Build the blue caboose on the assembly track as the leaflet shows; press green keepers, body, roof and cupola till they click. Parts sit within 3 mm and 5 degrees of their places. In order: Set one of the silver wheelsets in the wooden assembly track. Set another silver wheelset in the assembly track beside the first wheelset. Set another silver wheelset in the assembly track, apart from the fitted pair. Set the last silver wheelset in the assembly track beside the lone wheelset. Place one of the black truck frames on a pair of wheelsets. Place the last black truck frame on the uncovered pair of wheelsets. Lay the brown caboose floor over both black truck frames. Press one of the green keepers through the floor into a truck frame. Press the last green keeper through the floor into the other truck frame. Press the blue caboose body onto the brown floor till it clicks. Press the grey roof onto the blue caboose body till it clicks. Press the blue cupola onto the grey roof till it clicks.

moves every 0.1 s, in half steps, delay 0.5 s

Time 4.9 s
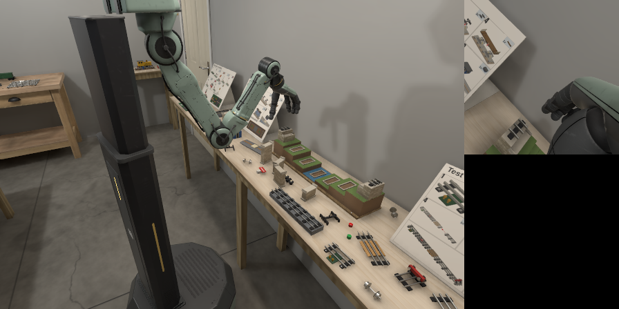C530 R555609546500600500577500563115t519487648i527625649m505626650r484626645e482616504

hold
E490496
E465486
E432472
E401459
E383452
E380451
E396457
E427470
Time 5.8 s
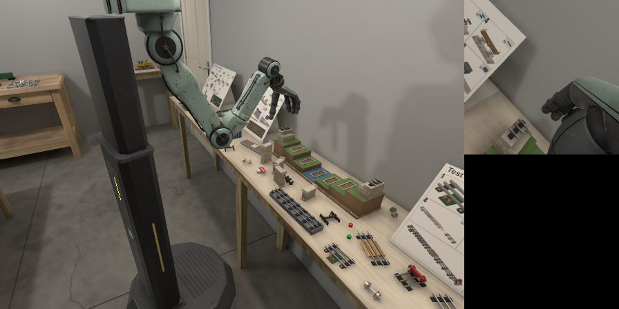C530 R555609546500600500577500563115t519487648i527625649m505626650r484626645e482616504

hold
hold
hold
hold
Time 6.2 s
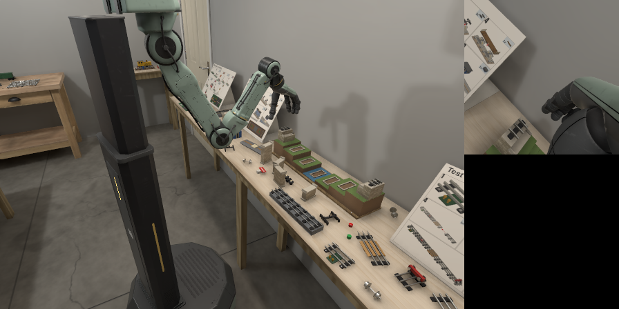C530 R555609546500600500577500563115t519487648i527625649m505626650r484626645e482616504

hold
hold
hold
B500500501
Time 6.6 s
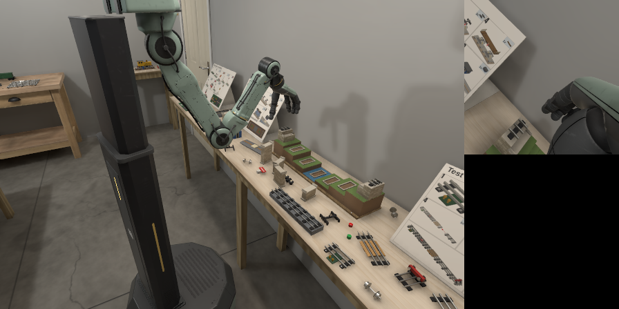C530 R555609546500600500577500563115t519487648i527625649m505626650r484626645e482616504

B499500505
B498500511
B498500517
B498500522
R499500502 B497500528
B495500533
B495500537
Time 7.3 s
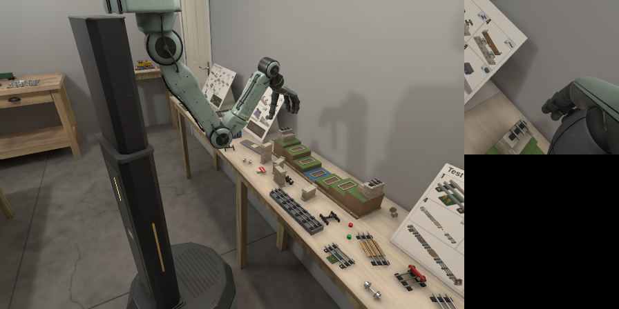C530 R553609548500600500576500565115t519487648i527625649m505626650r484626645e481616504

B495500542
B494500546
R500500502 B493500550
B493500554
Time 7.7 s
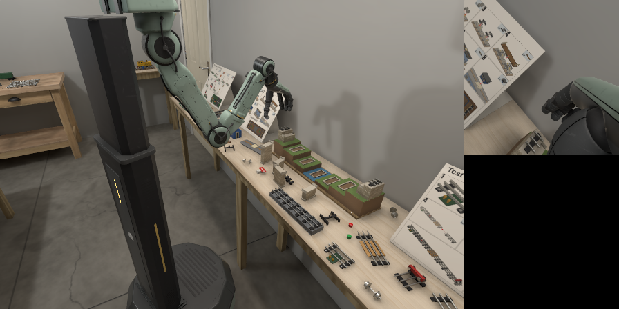C530 R544609559500600500570500572115t519487648i527625649m505626650r484626645e477616508

B492500558
B492500560
B492500563
B491499565
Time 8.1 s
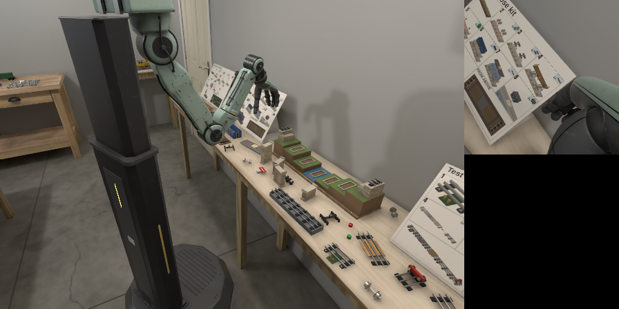C530 R531609572500600500560500580115t519487648i527625649m505626650r484626645e470616514

B491499567
R498500500 B491499568
B491499568
B491499568
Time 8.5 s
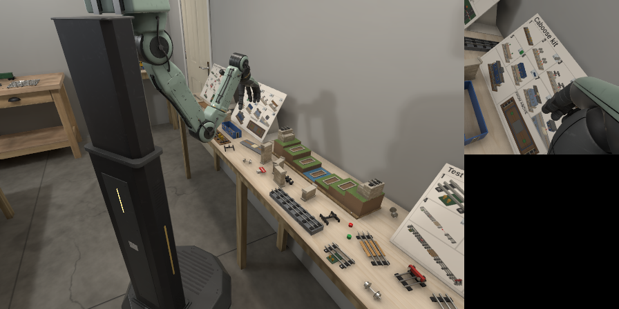C530 R509609588500600500544500590115t519487648i527625649m505626650r484626645e460616519

B491499568
B491499568
B491499566
B491499564
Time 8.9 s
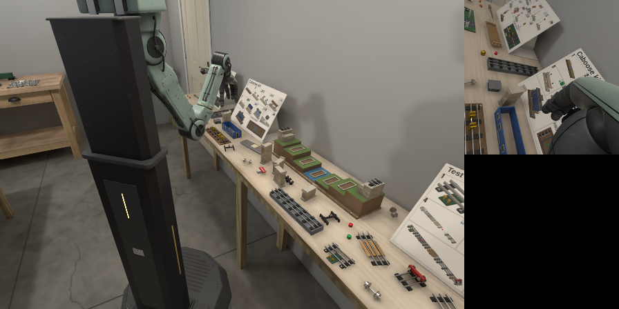C530 R480609601500600500524500597115t519487648i527625649m505626650r484626645e447616523

B492499563
B492499560
B492499557
B493500554
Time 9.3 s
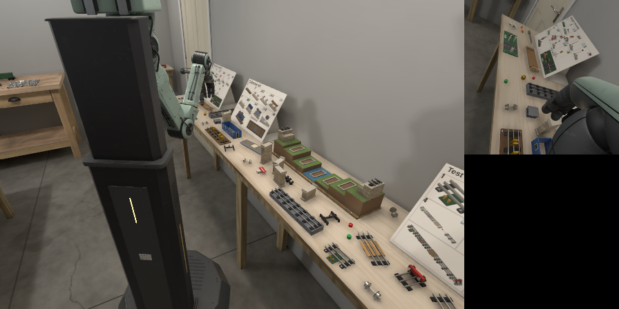C530 R450609607500600500504500600115t519487648i527625649m505626650r484626645e434616524

B494500551
B494500547
R501500501 B494500543
B495500538
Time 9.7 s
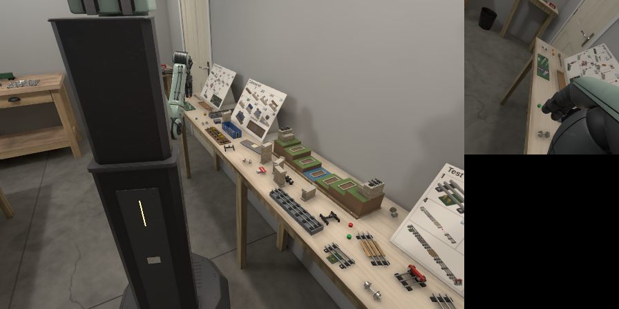C530 R422609607500600500485500599115t519487648i527625649m505626650r484626645e422616523

B496500533
R502500499 B497500528
B497500523
R501500502 B498500517
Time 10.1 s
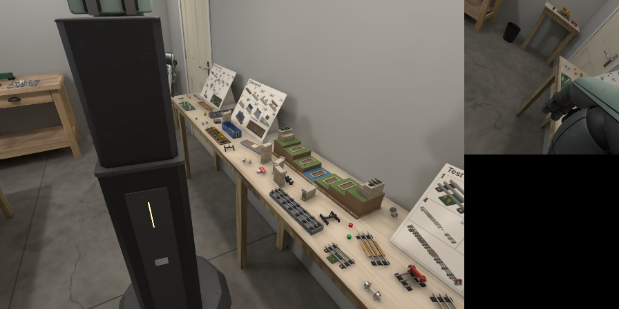C530 R401609603500600500470500596115t519487648i527625649m505626650r484626645e413616520

R503500501 B498500512
B499500506
hold
hold
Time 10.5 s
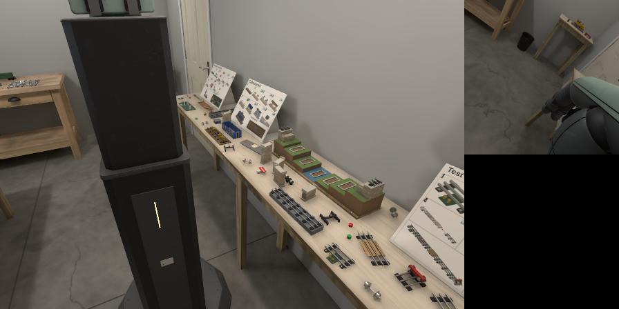C530 R389609600500600500462500593115t519487648i527625649m505626650r484626645e408617518

hold
E491503
E470510
E446519
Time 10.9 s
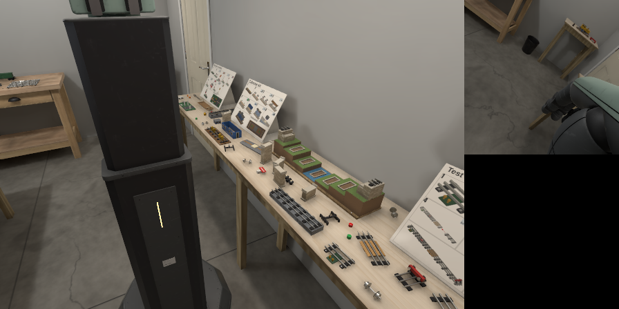C530 R386609599500600500460500592115t519487648i527625649m505626650r484626645e407616517

E435523
E445519
hold
hold
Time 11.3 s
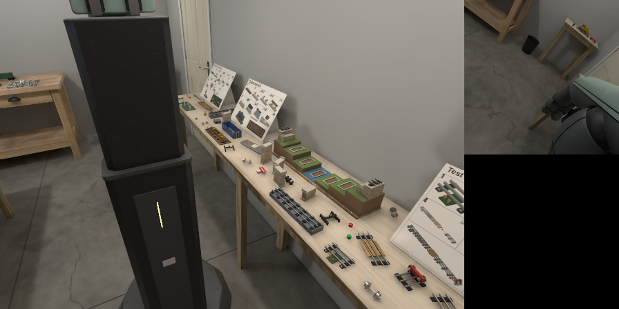C530 R386609599500600500460500592115t519487648i527625649m505626650r484626645e407617517

hold
hold
hold
hold
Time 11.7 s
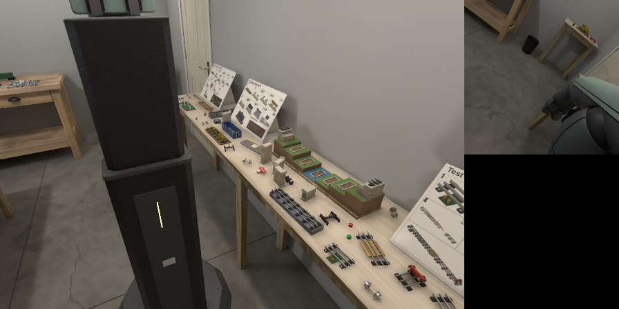C530 R386609599500600500460500592115t519487648i527625649m505626650r484626645e407617517

hold
Rm500499500
Ri498500500m500482499r500490501
Ri495500500m500452485r500456495
Ri493500499m502436458r502427464
Rm503448444r503437441
Rm503475457r503468446
hold
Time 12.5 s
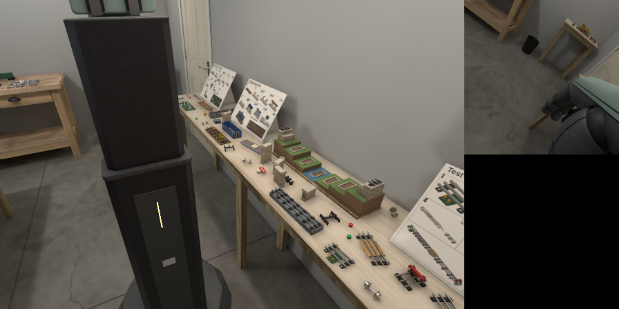C530 R386609599500600500460500592115t519487648i527625649m505625650r484626645e407616517

Rm500499494r500499491
Rr500501494
hold
hold
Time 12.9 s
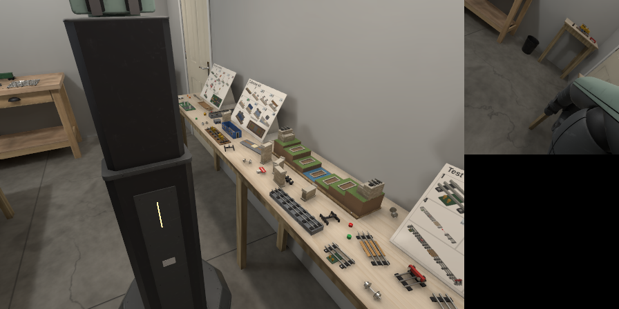C530 R386609599500600500460500592084t519487647i520625648m507555602r486549600e407617517

hold
hold
hold
hold
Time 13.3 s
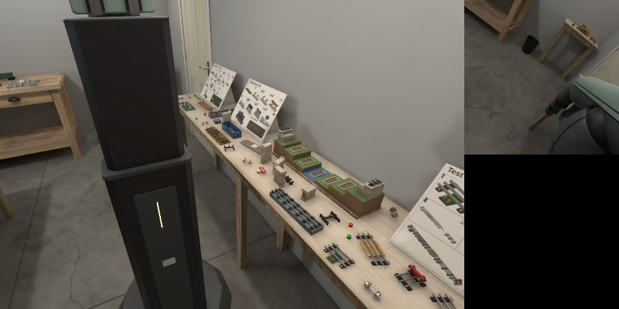C530 R386609599500600500460500592083t520487647i520625648m508552590r486548581e407617517

R512504508499508501500t500502501i499492502
R524510516499516504500t500505501i500488502
R535514521499524507500t500509501i500486501
R543516524498528509500t500511501i500488500
R548518530498532509500t500510501i500490500
R550520531499534510500t500507499i500490500
R551520530499534510500t500505498i500489500
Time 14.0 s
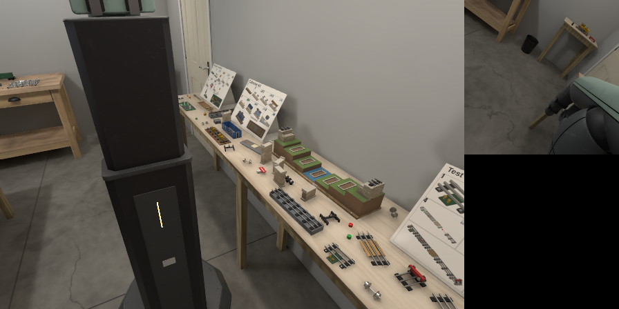C530 R387610600499600499464500593080t520488648i519621649m508552590r487549580e407617517

R551520530501534511500t500507499i500489500
R551520530502534510500t500509500i500495500
R551520530502534510500t500510500i500496500
R548520530503534508500t500511500
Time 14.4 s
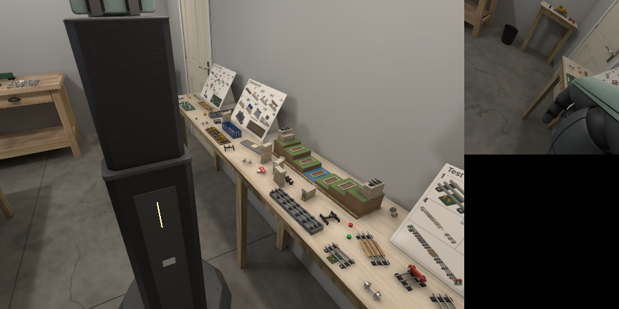C530 R397613606492600498486500599059t520501650i520605650m508552590r487549580e411617516

R551522530503536508500t500503500i500496500
R550520528505536510500t501514499i502484498m500500497r500500497
R551520527505534510500t500501500i499500500m500500499r500499500
R550520528506534508500t500501500i500502500m500500501
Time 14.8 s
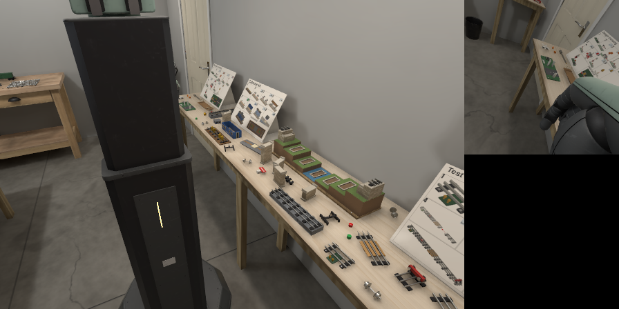C530 R409618614482598502515501599043t520511649i520594650m508552590r487549580e414617516

R550520528506536508500t499498501i498509501m500500502r500500502
R547520528506534508500i500503500
R547520528507534507500t500501500
R548520527507534507500
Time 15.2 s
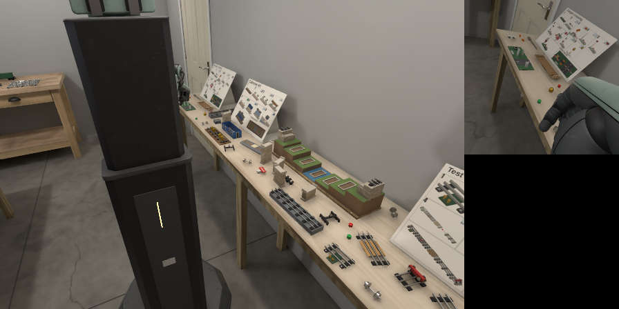C530 R419622620476597509538501593029t520521648i521584649m508552588r487549578e416617515

R548520527509534505500
R547520528509536505500
R547520528509536505500
R547520528510534504500
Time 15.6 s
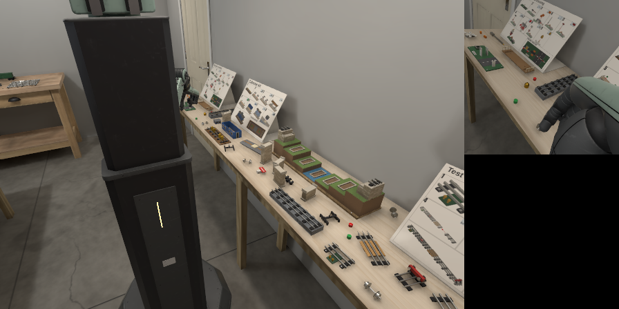C530 R430627626473594519560501580033t519520649i520592650m508552590r487548580e418617515

R546520527510534504500
R540518525510532504500
R534514522509526502500
R527512518507520501500
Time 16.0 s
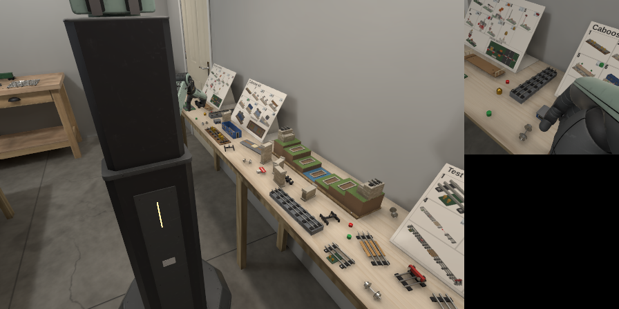C530 R441631633475591532579501561033t520520649i520592650m508552590r487548580e419616517

R521510513506516500500
R510506506503510500500
R501500501
hold
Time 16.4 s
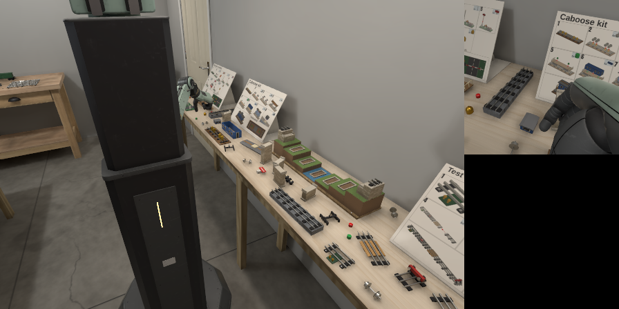C530 R451636640481588543592500540033t520520649i520592650m508552590r487548580e420615520

hold
R499518501
R498536506
R498546509
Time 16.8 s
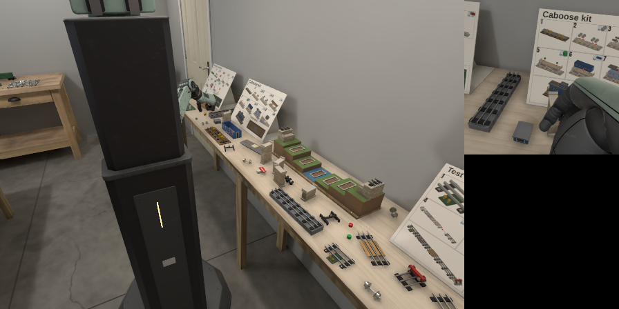C530 R455637642484586548595500531033t520520649i520592650m508552590r487548580e420614521

R498548509
R496542507
R498532506
R499518501
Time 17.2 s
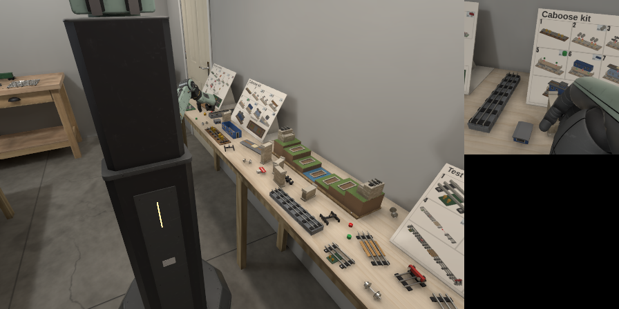C530 R455640642485587548595500531033t520520649i520592650m508552590r487548580e420614521

R500504500
hold
hold
R491510519
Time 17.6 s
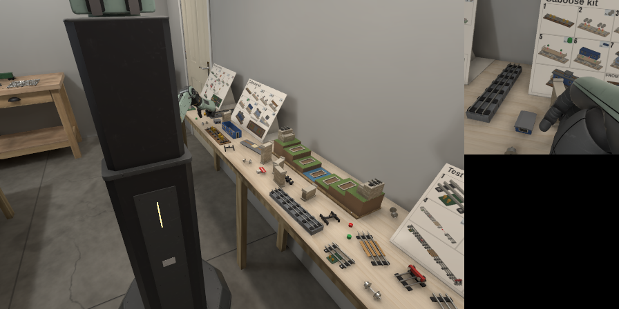C530 R454649644485587548595500531033t520520649i520592650m508552590r487548580e419614521

R484522536
R484528542
R487532536
R489532525
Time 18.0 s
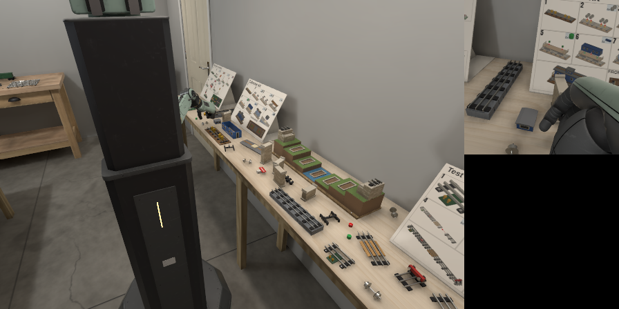C530 R454651645485586548595500531033t520520649i520592650m508552590r487548580e419614520

R492532515
R498530506
R500526500t500502500i500499500
R500520500t500505500i500495500
